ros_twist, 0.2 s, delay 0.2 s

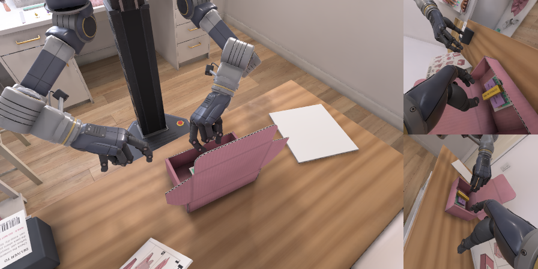R 573 -216 150, 21 13 -97, 26 95 18, 96, tips 15 -9 124, 24 101 126, 6 104 125, -10 40 66, -22 39 60. L 607 1 137, 45 0 -89, -7 100 -4, 36, tips 15 -21 125, 24 -72 126, 6 -72 125, -10 -41 66, -21 -39 60. Base. Camera 930 -204 639, -55 31 -77, 46 89 2

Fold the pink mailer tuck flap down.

right_twist: {linear: {x: 0.010, y: 0.065, z: -0.021}, angular: {x: -0.02, y: -0.09, z: 0.16}}
right_gripper: {position: 0.064}
right_thumb: {thumb_x: 0.000, thumb_y: 0.000, thumb_z: 0.000}
right_index: {index_x: -0.001, index_y: -0.059, index_z: 0.001}
right_middle: {middle_x: 0.000, middle_y: -0.044, middle_z: 0.000}
right_ring: {ring_x: 0.000, ring_y: 0.000, ring_z: 0.000}
right_little: {little_x: 0.000, little_y: 0.000, little_z: 0.000}
left_twist: {linear: {x: -0.003, y: 0.036, z: 0.143}, angular: {x: -0.49, y: 0.03, z: 0.89}}
left_gripper: {position: 0.033}
left_thumb: {thumb_x: 0.000, thumb_y: 0.000, thumb_z: 0.000}
left_index: {index_x: 0.000, index_y: 0.000, index_z: 0.000}
left_middle: {middle_x: 0.000, middle_y: 0.000, middle_z: 0.000}
left_ring: {ring_x: 0.000, ring_y: -0.005, ring_z: 0.003}
left_little: {little_x: 0.000, little_y: 0.005, little_z: 0.003}
cmd_vel: {linear: {x: 0.000, y: 0.000}, angular: {z: 0.00}}
